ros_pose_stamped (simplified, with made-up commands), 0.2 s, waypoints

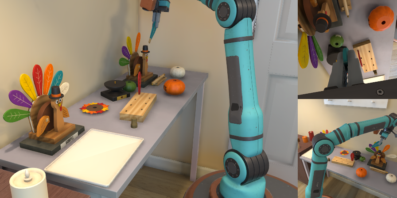R 578 -409 313, 1 29 -96, -100 7 1, 4. Base. Camera 109 1137 556, 28 -88 -37, -95 -31 2
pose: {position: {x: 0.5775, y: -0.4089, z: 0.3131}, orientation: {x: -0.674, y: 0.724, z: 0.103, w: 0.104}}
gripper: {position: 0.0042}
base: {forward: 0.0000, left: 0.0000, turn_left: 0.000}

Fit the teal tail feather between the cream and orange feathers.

pose: {position: {x: 0.6150, y: -0.5229, z: 0.3031}, orientation: {x: -0.679, y: 0.721, z: 0.100, w: 0.095}}
gripper: {position: 0.0002}
base: {forward: 0.0001, left: 0.0002, turn_left: 0.000}
